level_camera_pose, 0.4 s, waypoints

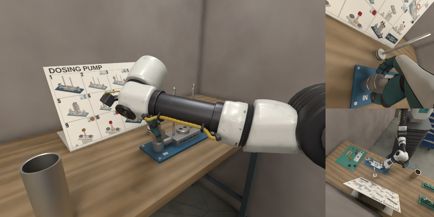R -20 245 470, 24 97 4, -19 0 98, 47, tips 15 15 124, 24 78 126, 6 77 126, -10 41 58, -22 41 53. Base. Camera 1133, 0 33 95, 100 1 0
R495561368524597504481500598047t500500500i500500500m500500500r500500500l500500500 B500500500

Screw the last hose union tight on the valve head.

R495561368512597522413500549045t500501500i500499500r500499505l500499504
